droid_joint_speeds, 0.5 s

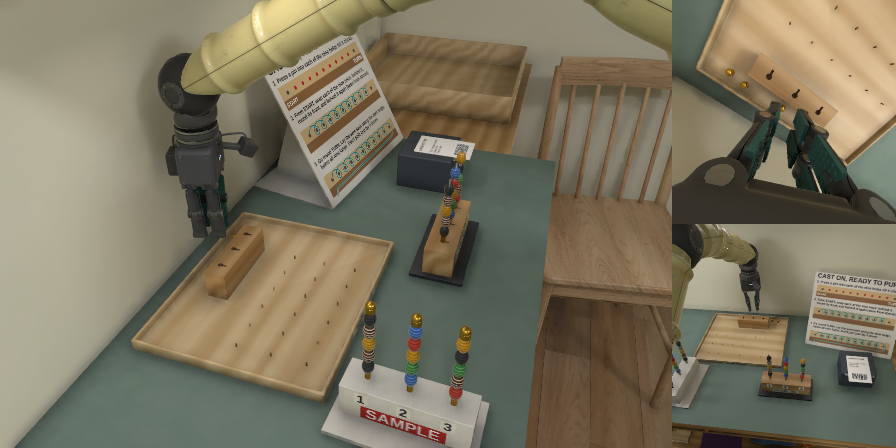R joints 118 -10 -5 59 10 -59 -23, 970 -117 903, 0 0 -100, -41 91 0, 20. Torso joints 602. Base. Camera 454 513 1443, 35 -75 -57, -91 -42 0

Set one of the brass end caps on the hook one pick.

[-0.10, -0.05, -0.11, -0.09, 0.12, 0.00, 0.52, 0.82, 0.000, 0.000, 0.000, 0.000]
